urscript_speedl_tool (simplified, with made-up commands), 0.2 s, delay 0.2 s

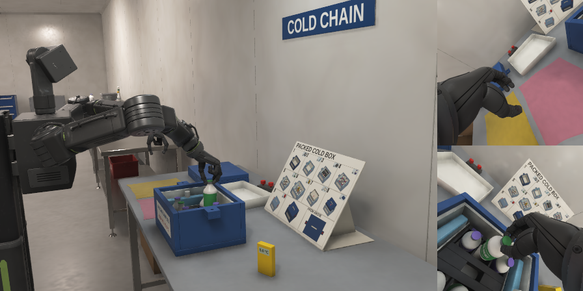R -45 380 1375, 0 100 0, 94 0 35, 14, tips 13 25 105, 21 53 105, 6 50 105, -8 35 47, -18 35 43. L -275 340 1731, 0 100 0, -94 0 -35, 39, tips 12 -14 105, 20 -65 105, 5 -66 105, -8 -34 55, -18 -33 50. Base. Camera 563, -1 18 98, 100 4 0

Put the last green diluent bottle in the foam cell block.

right: speedl(in_tool([0.000, 0.000, 0.000, 0.00, 0.00, 0.00]), a=5)
right: rq_move(255)
right: set_thumb([0.000, 0.000, 0.000])
right: set_index([0.000, 0.000, 0.000])
right: set_middle([0.000, 0.000, 0.000])
right: set_ring([0.000, 0.000, 0.000])
right: set_little([0.000, 0.000, 0.000])
left: speedl(in_tool([0.000, 0.000, 0.000, 0.00, 0.00, 0.00]), a=5)
left: rq_move(132)
left: set_thumb([0.000, 0.000, 0.000])
left: set_index([0.000, 0.000, 0.000])
left: set_middle([0.000, 0.000, 0.000])
left: set_ring([0.000, 0.000, 0.000])
left: set_little([0.000, 0.000, 0.000])
set_base([0.000, 0.000, 0.00])
